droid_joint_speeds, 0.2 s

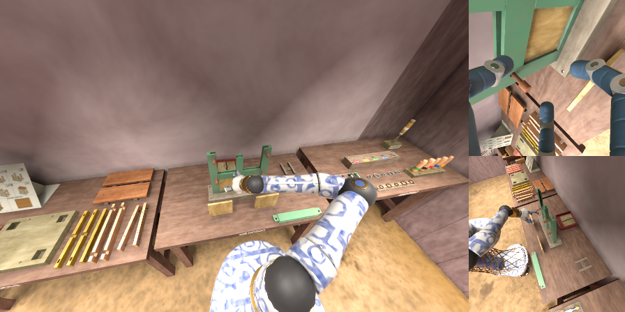R joints 66 80 78 135 51 -50 95, 530 50 249, 61 25 -75, -79 22 -57, 64, tips 0 -47 147, 31 18 147, -31 18 147. Torso joints 593. Base. Head -10 43. Camera 22 136 942, 72 -13 -68, -18 -98 0

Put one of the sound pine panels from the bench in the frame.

[-0.34, -0.29, -0.08, -0.40, 1.24, 0.20, -0.55, 0.69, 0.000, 0.041, 0.000, -0.015, -0.008, 0.000, 0.015, -0.008, 0.000, 0.000, 0.000, 0.000, 0.00, 0.00, 0.00]
